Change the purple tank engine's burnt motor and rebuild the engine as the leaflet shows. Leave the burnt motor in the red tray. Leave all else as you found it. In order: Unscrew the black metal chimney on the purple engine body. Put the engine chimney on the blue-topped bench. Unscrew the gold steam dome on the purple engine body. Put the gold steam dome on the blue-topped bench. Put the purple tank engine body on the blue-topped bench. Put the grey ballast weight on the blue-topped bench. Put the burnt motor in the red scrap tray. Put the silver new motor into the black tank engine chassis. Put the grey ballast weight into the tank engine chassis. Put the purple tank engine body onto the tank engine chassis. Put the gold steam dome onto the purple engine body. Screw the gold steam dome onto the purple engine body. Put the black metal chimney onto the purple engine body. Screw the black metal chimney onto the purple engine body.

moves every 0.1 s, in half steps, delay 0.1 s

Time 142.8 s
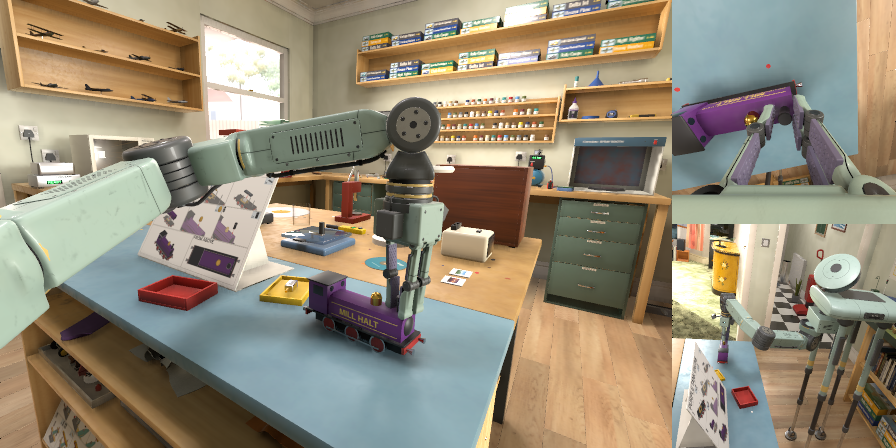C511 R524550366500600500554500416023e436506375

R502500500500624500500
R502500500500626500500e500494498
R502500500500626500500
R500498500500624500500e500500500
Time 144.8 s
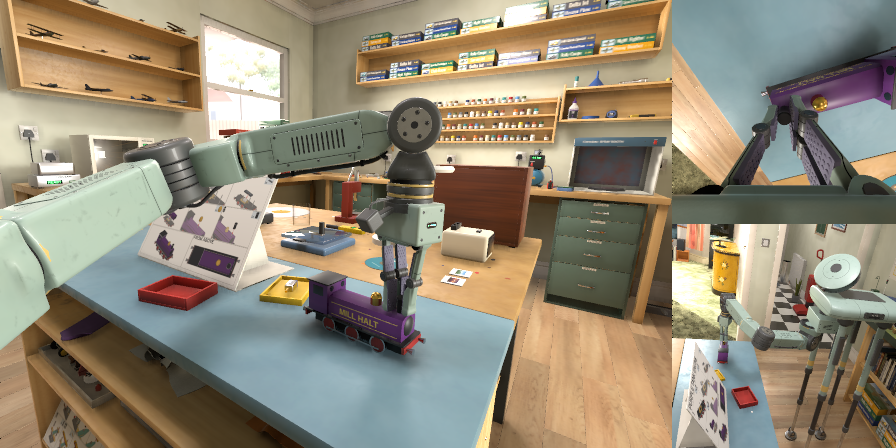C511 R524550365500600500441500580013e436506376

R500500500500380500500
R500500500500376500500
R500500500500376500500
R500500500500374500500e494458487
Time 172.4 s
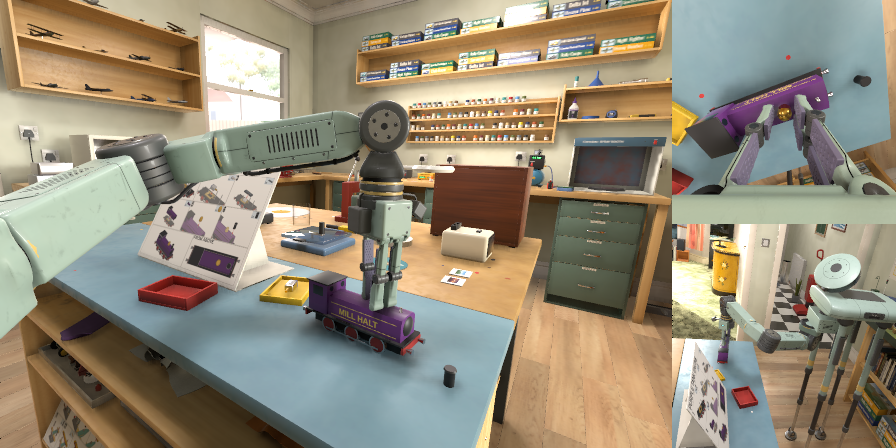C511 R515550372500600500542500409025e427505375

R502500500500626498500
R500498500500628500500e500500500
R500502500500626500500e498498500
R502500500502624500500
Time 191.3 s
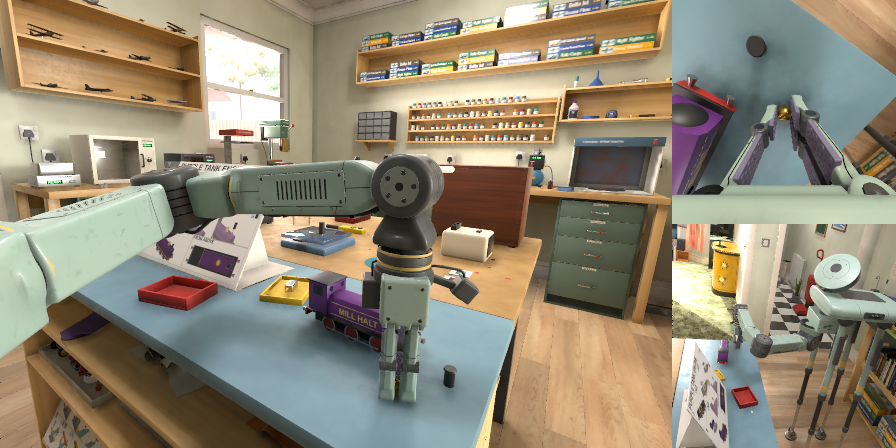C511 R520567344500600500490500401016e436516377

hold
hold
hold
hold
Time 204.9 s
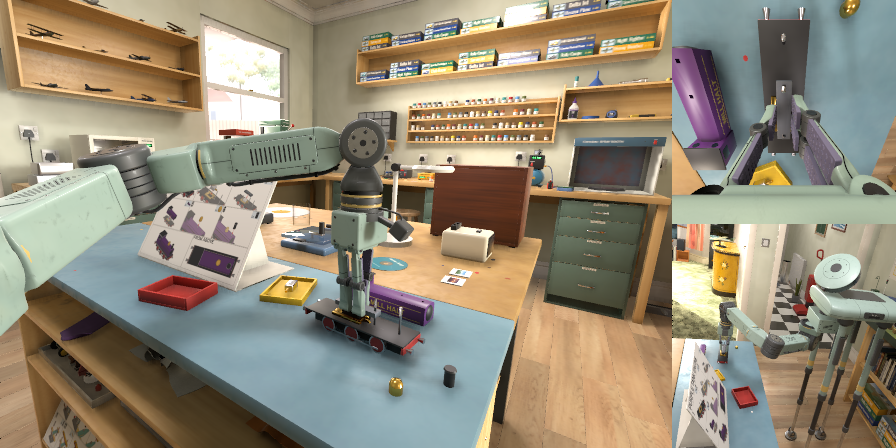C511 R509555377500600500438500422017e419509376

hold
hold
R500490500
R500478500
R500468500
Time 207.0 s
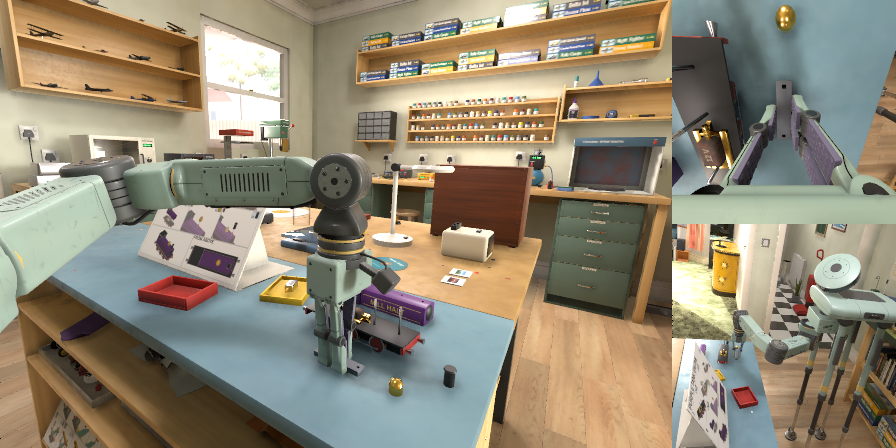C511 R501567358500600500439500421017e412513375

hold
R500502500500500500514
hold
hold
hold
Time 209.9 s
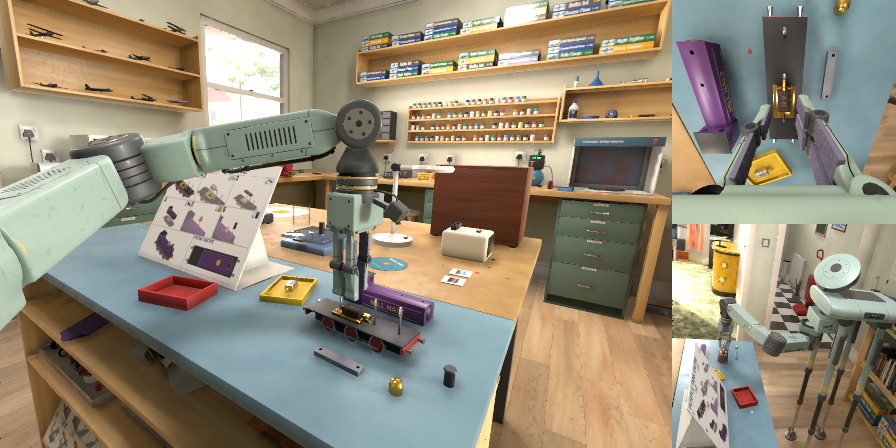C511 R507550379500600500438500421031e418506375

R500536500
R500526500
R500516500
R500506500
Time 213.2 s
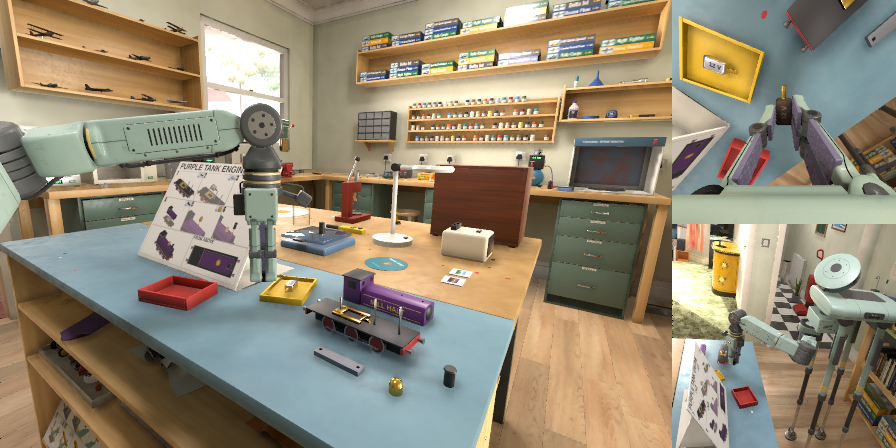C511 R465549394500600500522500402019e384503362

R415512530500448500500
R412514532500446500500
R412514532500446502500
R410514531500446502500
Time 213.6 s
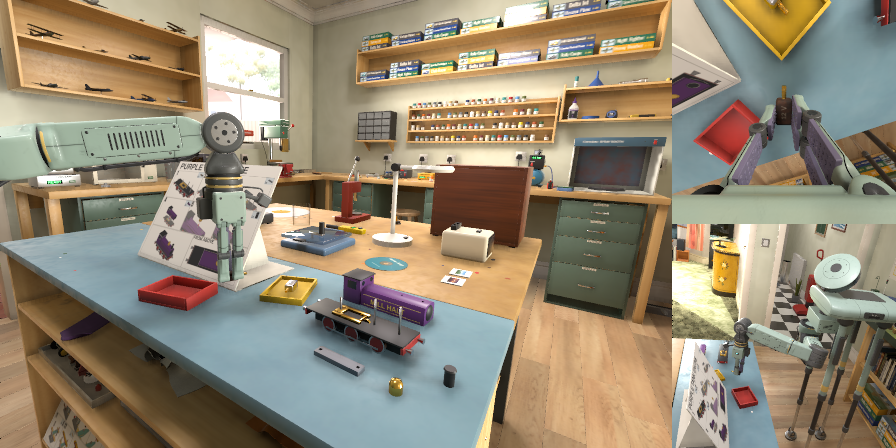C511 R446552400500600500558500418019e372504353

R413512530500448500500e462510464
R415512530502448500500
R417512529502450502500
R432512525500458502500
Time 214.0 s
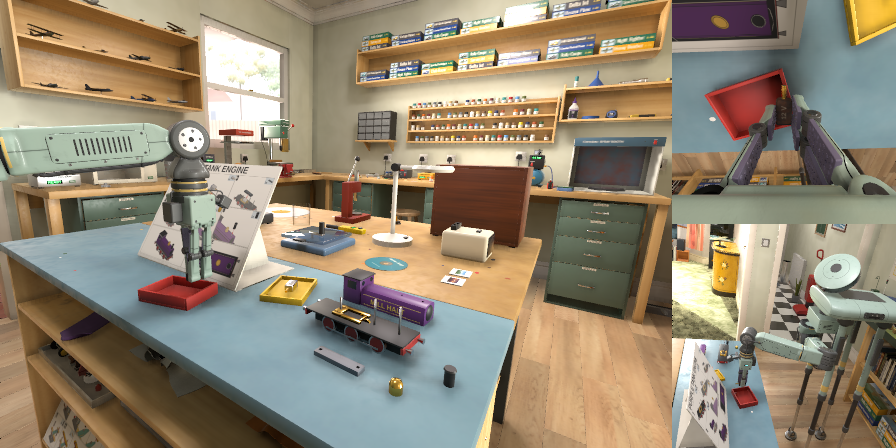C511 R428555407500600500584500445019e364506345

R445510520500466500500
R463506513500478500500
R474504507502486500500
R489502504500494500500
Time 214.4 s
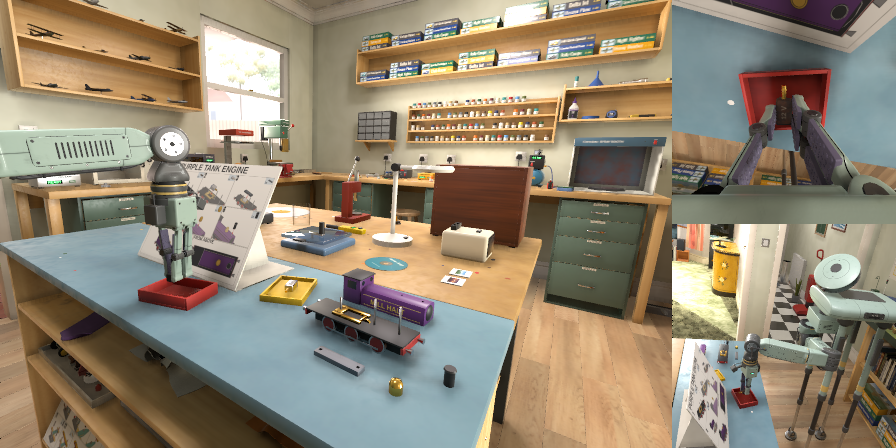C511 R418556410500600500594500465019e361506341

R496500501500496500500
hold
R500500500
hold
hold
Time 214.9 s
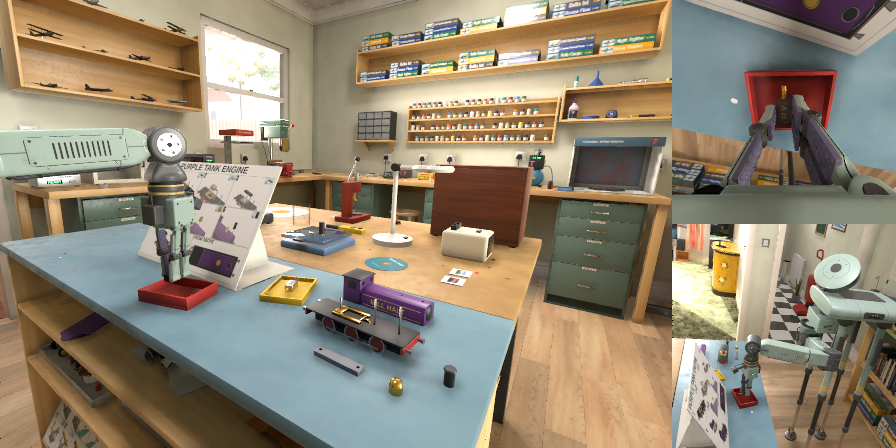C511 R417557411500600500594500467019e360506341

hold
R507506493500498500500
R514516489500496500500
R512530492
R505536497
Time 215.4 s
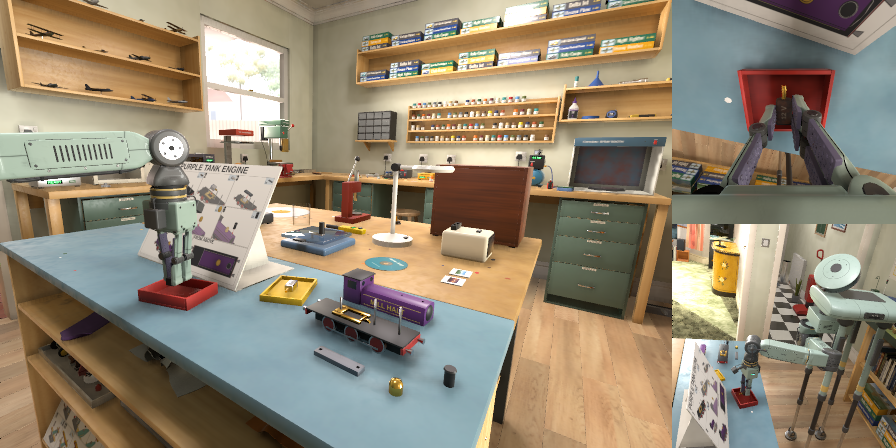C511 R419559409500600500595500469019e360506341

R502532498
R500522500
R500510500
hold
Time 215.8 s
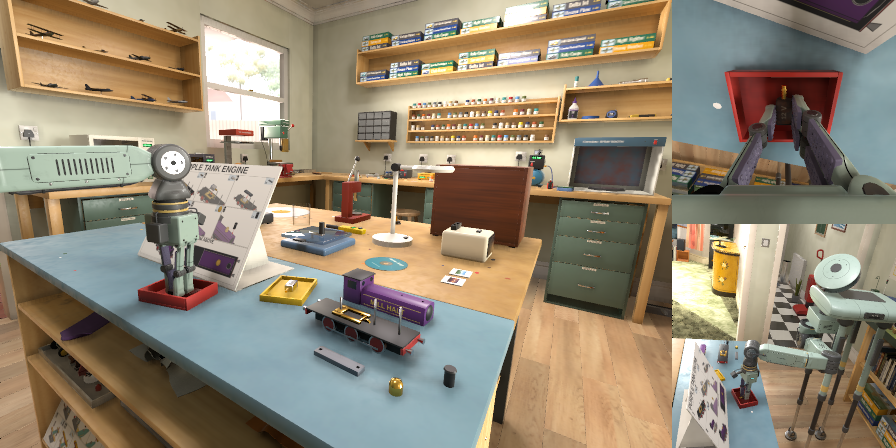C511 R419565409500600500595500469019e359509341

hold
R500502500500500500513
hold
hold
hold
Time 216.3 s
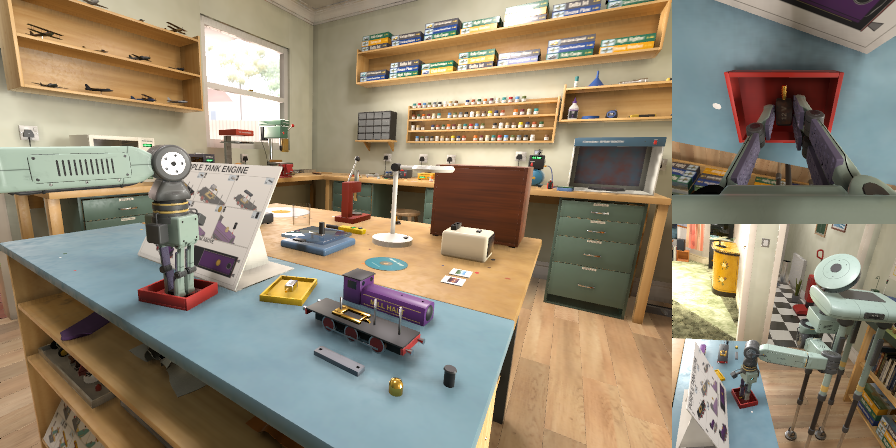C511 R419565409500600500595500469031e359510341

hold
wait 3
R500488500
R502474500500500500503
R506458501500508500500
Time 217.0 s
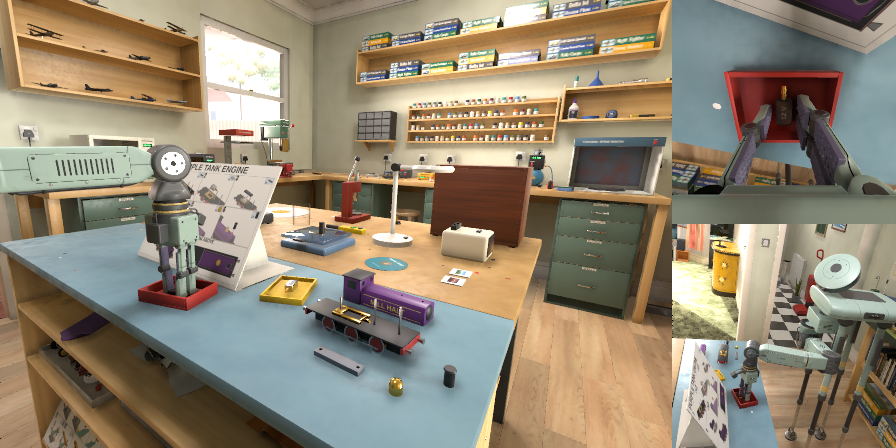C511 R419564409500600500595500469032e359509341

R514450503500522500500
R527448507500544500500
R539454510500562500500
R547460511500572502500
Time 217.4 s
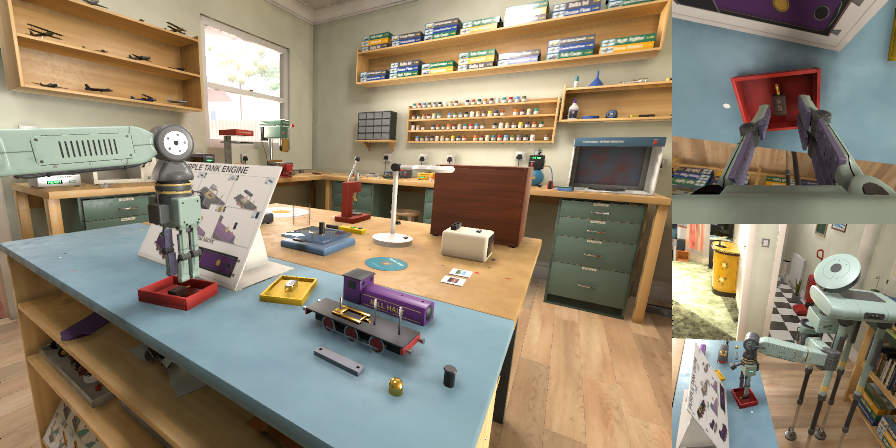C511 R422555410500600500589500454035e362505343

R551462510500578502500
R553464512500580500500
R551470512500580500500
R551472512500580500500e538476526
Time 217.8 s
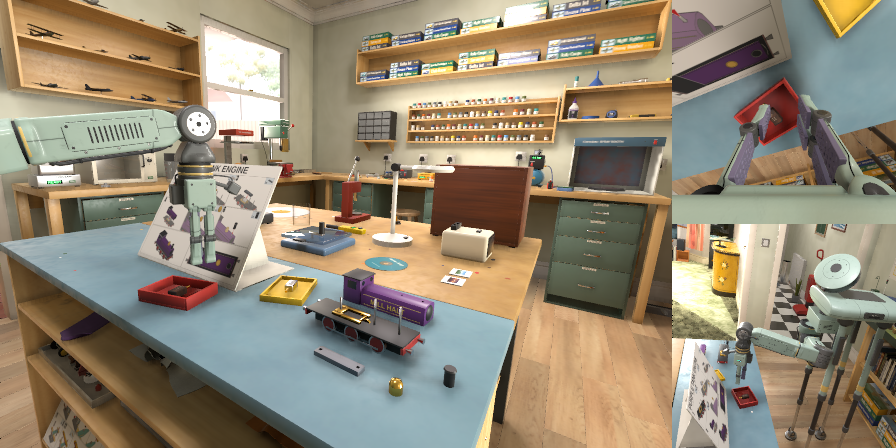C511 R432546412500600500552500415035e369504350

R553472512500582500500e538476524
R551474512500582500500e541486528
R551478512500582500500
R553478512500582500500
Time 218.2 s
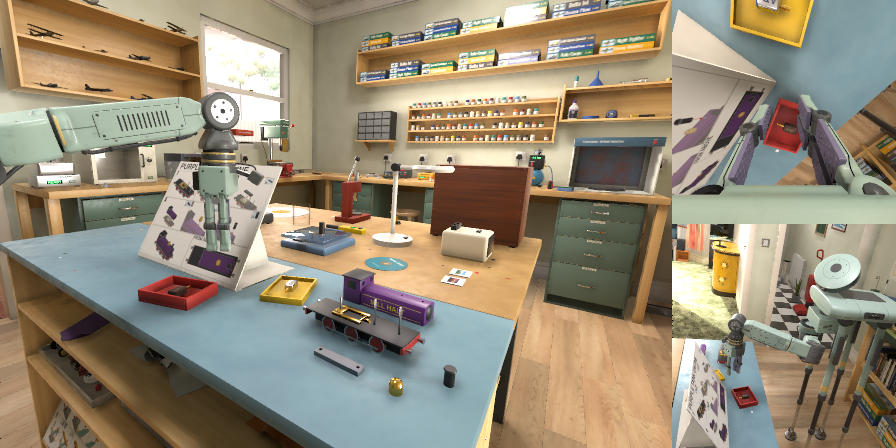C511 R443541414500600500497500400035e377500356

R553478510500582500500
R553480510500582500500e542496524
R553482512500584498500e544478517
R553486512500584498500e544482517
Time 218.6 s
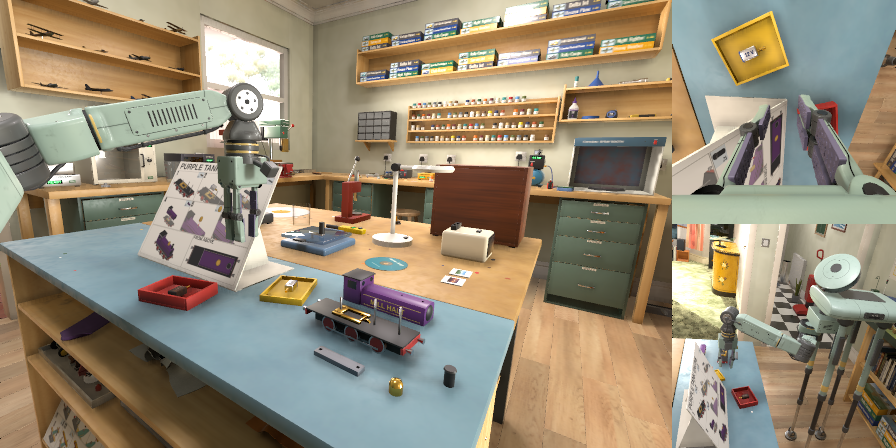C511 R454536417500600500442499419035e386500362

R553486512502584500500
R551492512502582500500
R553494512500584500500
R551502512500580500500
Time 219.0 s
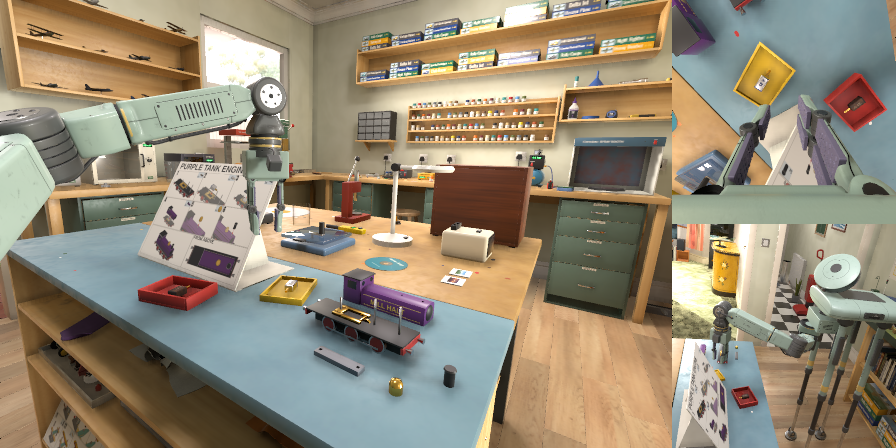C511 R464533419500600500406500465035e396499366

R547510509500572500500
R533528506502554500500e520506510
R522544504502536500500e506500503
R510564502500516500500e493516503
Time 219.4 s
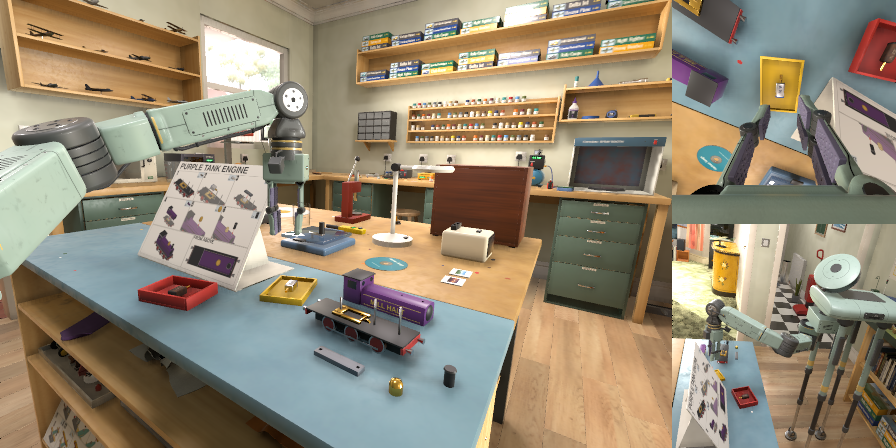C511 R474536421500600500401500515035e404501370

R504578501e485532503
R500580502500500498500
R500562500
R498544500
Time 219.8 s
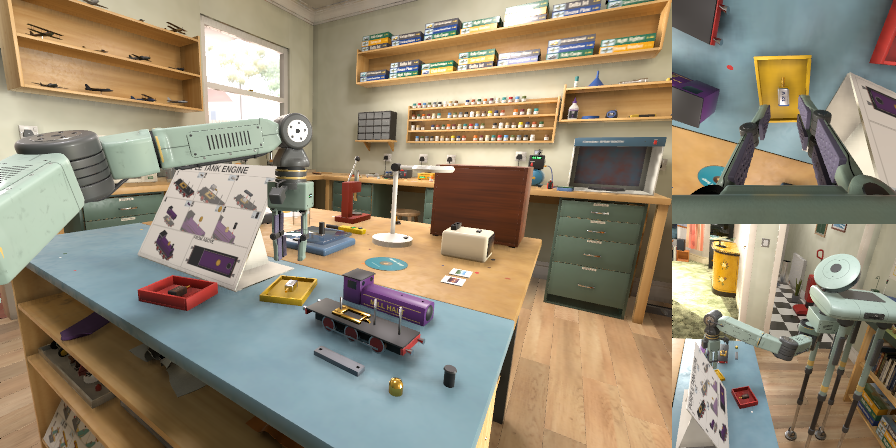C511 R475550422500600500403500523035e402505371

R500528500
R500514500
R500506500
hold
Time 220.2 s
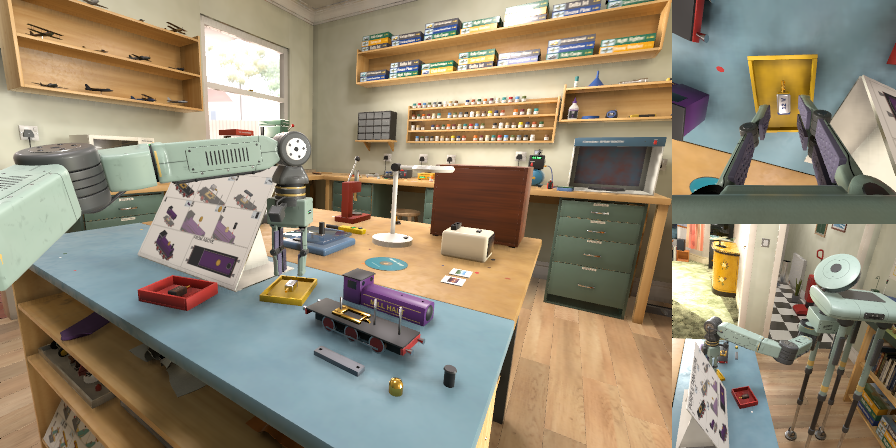C511 R475557422500600500403500523035e401509371

hold
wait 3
R500508500
R500518500500498500500
R502528500
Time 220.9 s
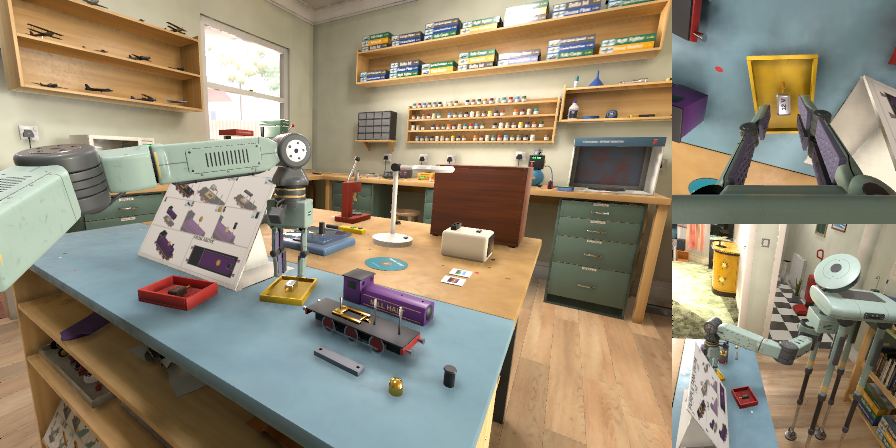C511 R475558422500600500403500522035e401509371

R502532500500498500500
R502528500
R500518500
R498508500
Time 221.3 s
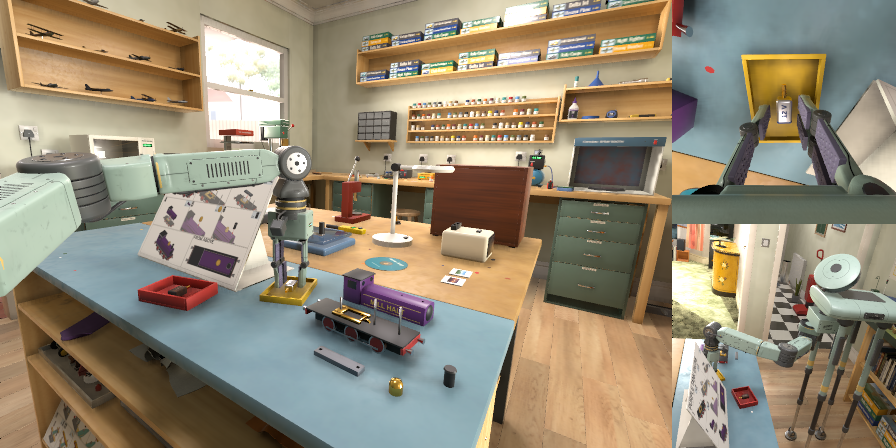C511 R475564422500600500402500521035e400512372

hold
R500500500
R502500500500500500465
hold
R500500500
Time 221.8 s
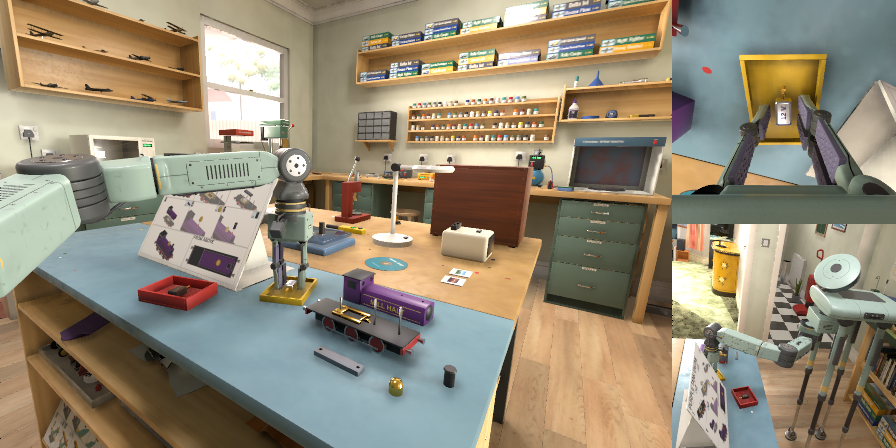C511 R475565422500600500402500521035e400513372

hold
hold
hold
hold
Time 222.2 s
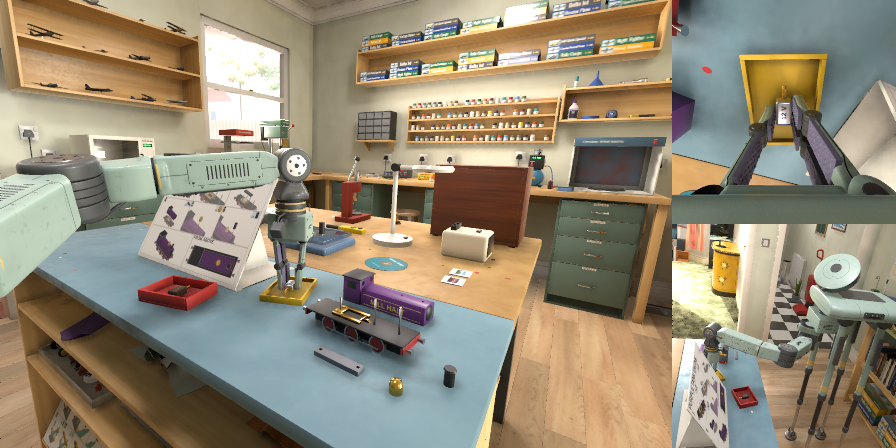C511 R475565422500600500402500521019e400513372

hold
hold
hold
R500490498500498500500
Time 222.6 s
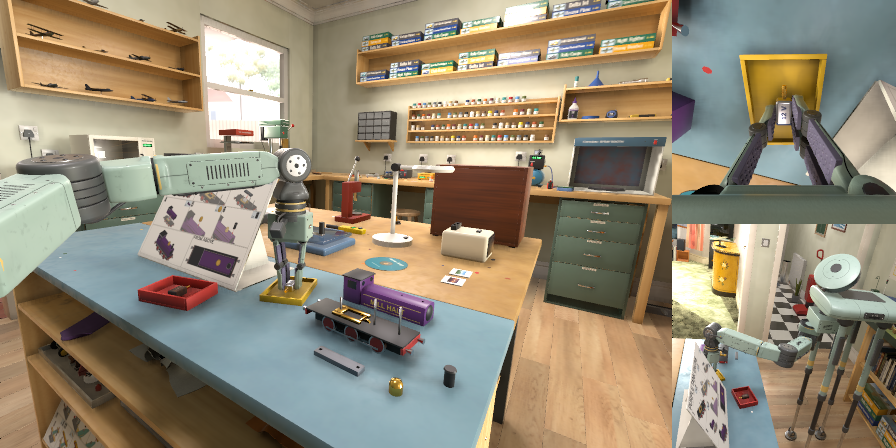C511 R475565422500600500402500521019e400513372

R503480494500496500500
R514472482500486500500
R525470466500476500500
R538468450500464500500
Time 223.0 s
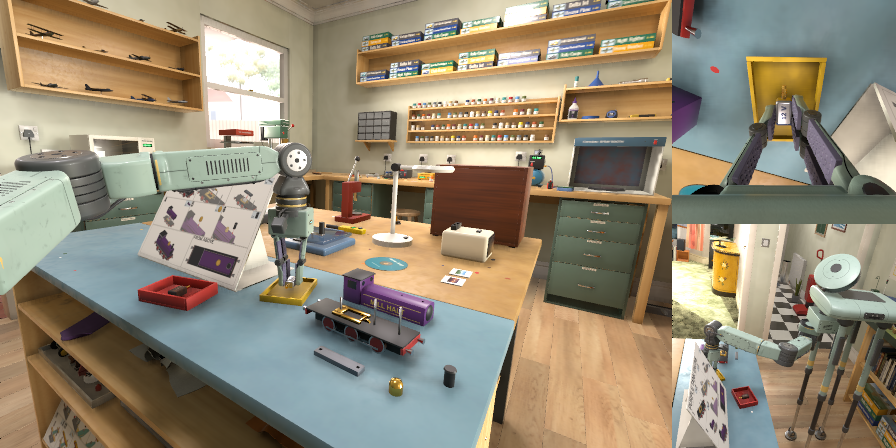C511 R476562420500600500401500517019e400511371

R544470441498456500500
R547472436498452500500
R547474436498452500500
R549474434500452500500
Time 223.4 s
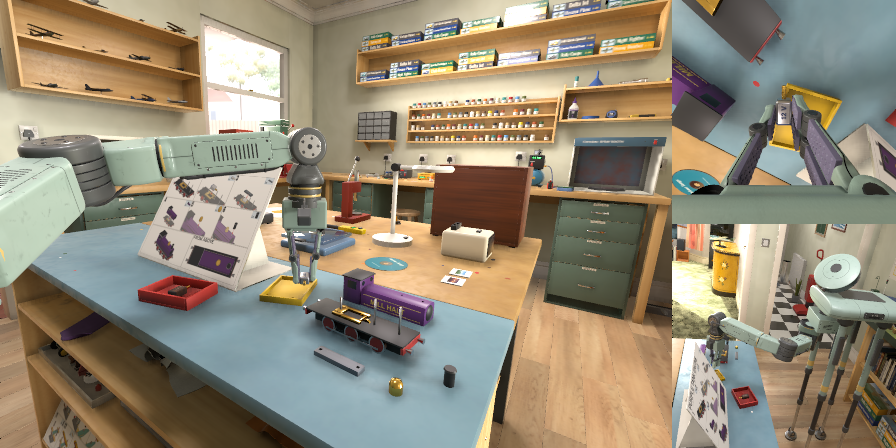C511 R485555409500600500401500487019e403505371

R550476432500450500500
R550476432500450500500
R547478436498452500500
R546478440498454500500
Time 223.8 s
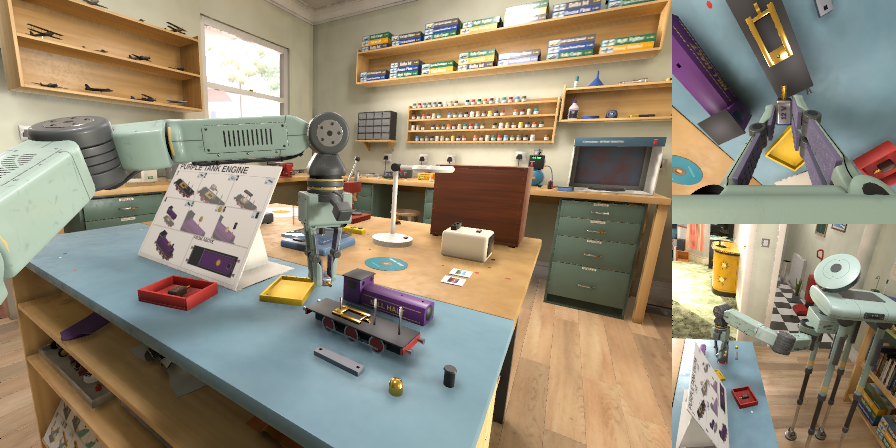C511 R495550395499600501411500454019e409499371

R544480441498456498500
R536484452500462498500e524488501
R528488461500470500500e523510509
R519494473498480500500
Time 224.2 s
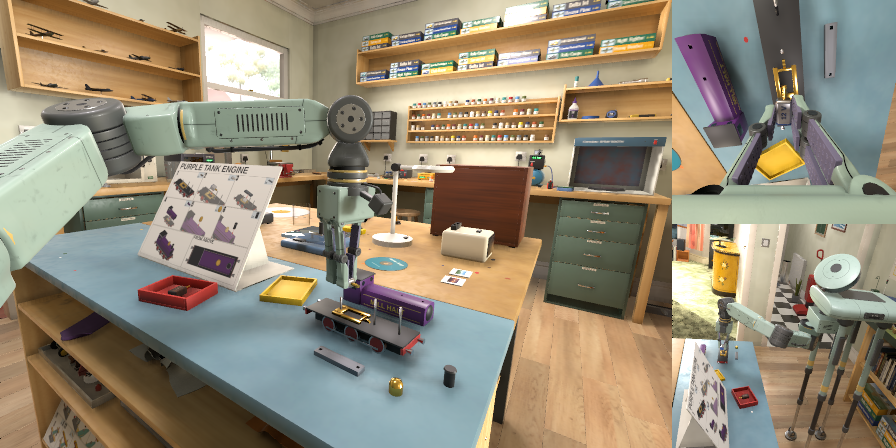C511 R504546383500600501429500429019e415494370

R511496486498488500500
R505496493500494500500
R503498496
hold
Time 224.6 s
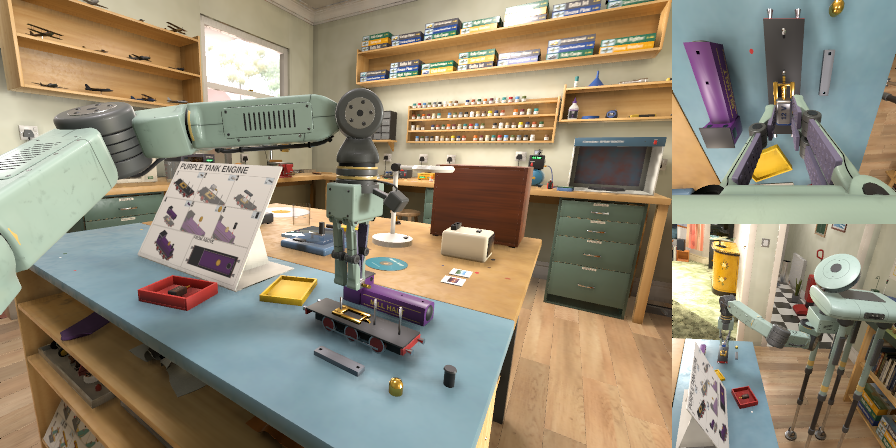C511 R507545379500600500437500422019e417495371

hold
R500500500
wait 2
R500510500
R500522498
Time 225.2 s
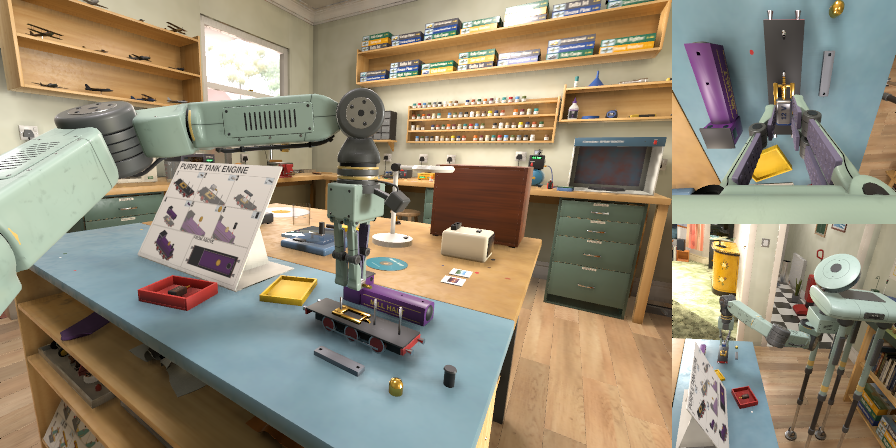C511 R507545379500600500437500422019e417495371

R500536498
R500544500
R500538500
R500526500
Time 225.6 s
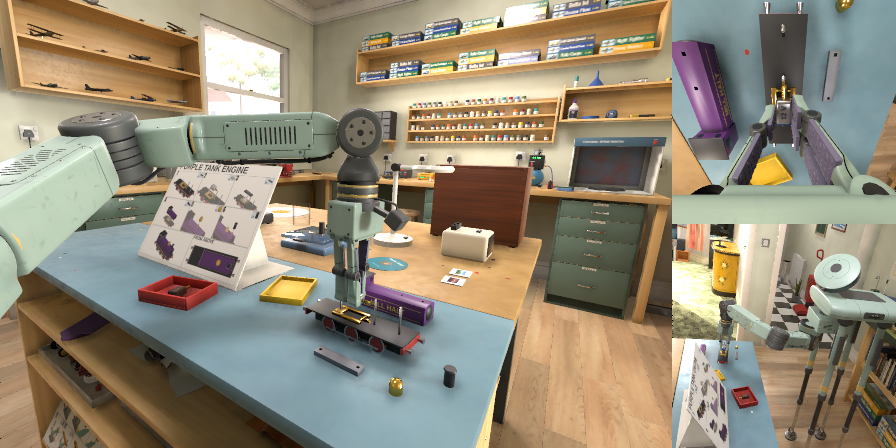C511 R507553379500600500437500422019e417498372

R500512498
R500504500
hold
hold
hold
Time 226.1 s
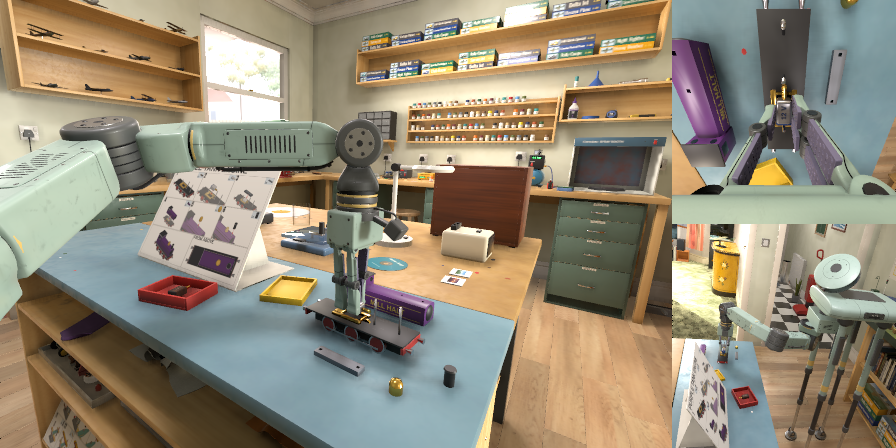C511 R507555379500600500437500422019e417499373

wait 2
R500502500500498500500
R500506500
R500510500
R500510500
R500508500
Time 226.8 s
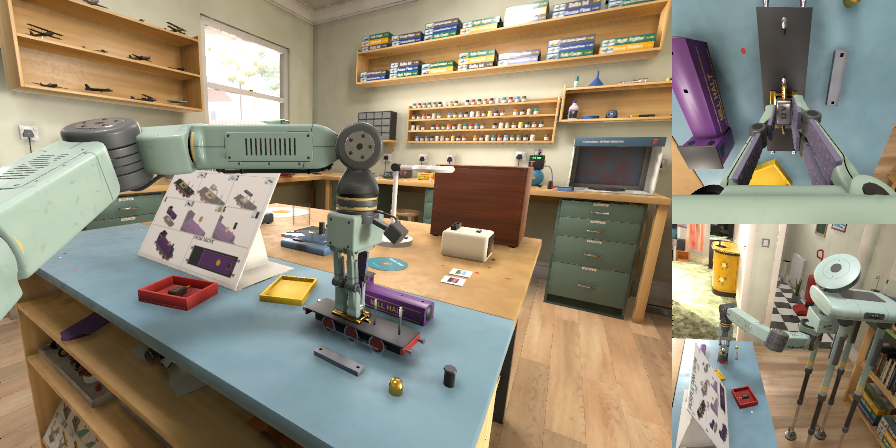C511 R507557379500600500438500422019e417500373

R500508500
R500510500
R500500500
hold
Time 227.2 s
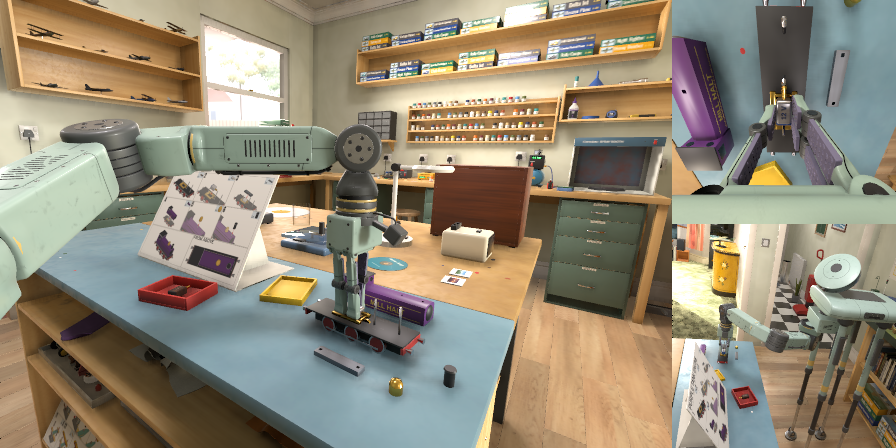C511 R507557379500600500438500421019e417500373

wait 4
R500502500
hold
hold
hold
R500502498
R502502498
hold
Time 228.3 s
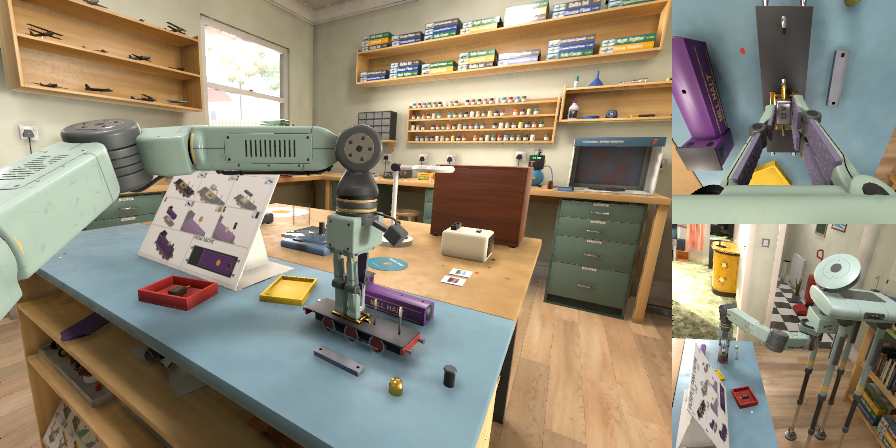C511 R507557379500600500438500422019e417500373

R500502500
hold
hold
R500504500
R500508500
hold
R500500500
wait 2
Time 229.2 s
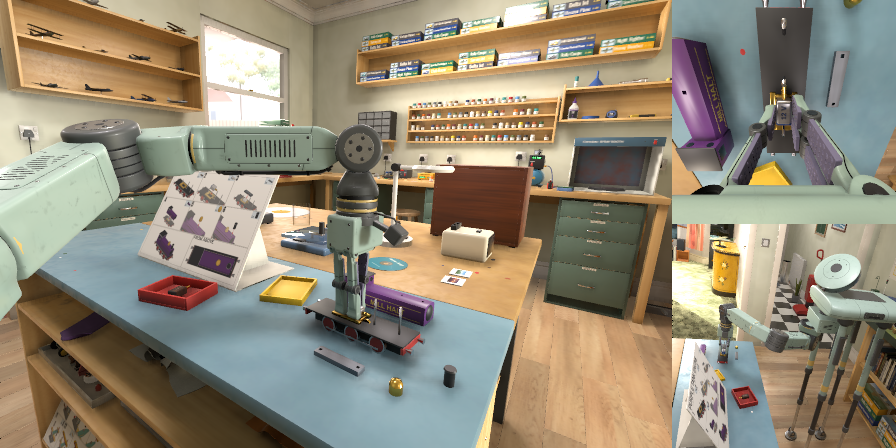C511 R507557378500600500438500422019e417500373

hold
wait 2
R498502502
hold
hold
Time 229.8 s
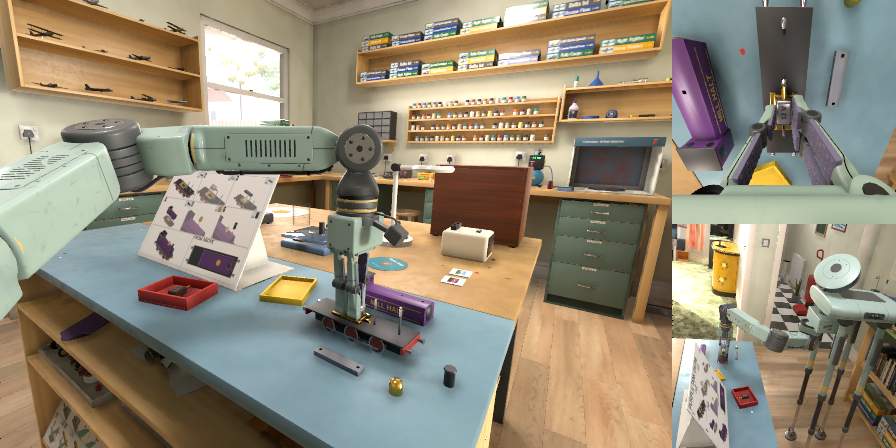C511 R507557379500600500438500422019e417500373

R498502498
hold
R500502498
hold
R502502498
hold
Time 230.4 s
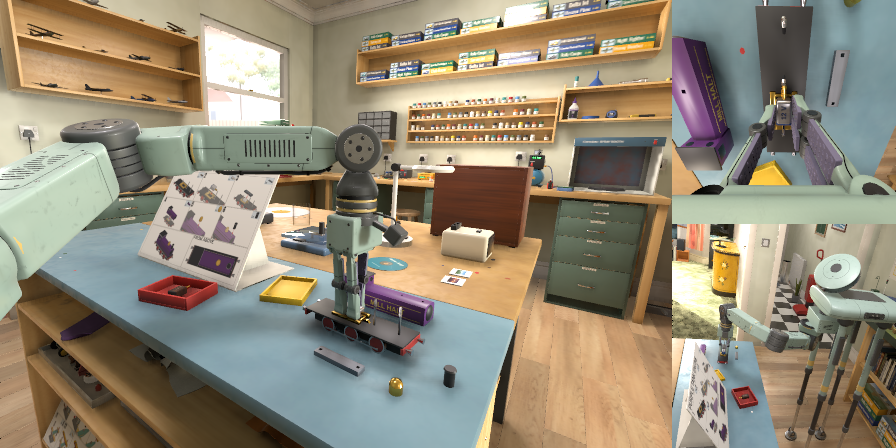C511 R507557378500600500438500421019e417500373

R502502500
R502502502
hold
R500502502
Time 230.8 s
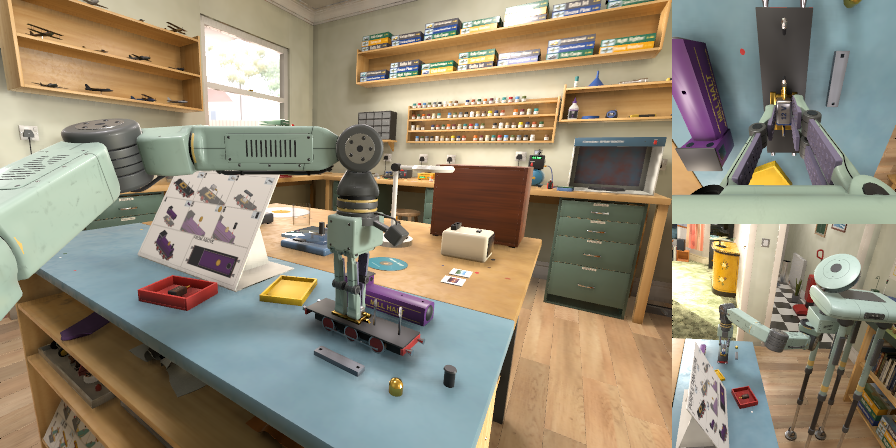C511 R507557378500600500438500422019e417500373

R498502500
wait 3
R500504500
R500508500
R500510500
R500500500
hold
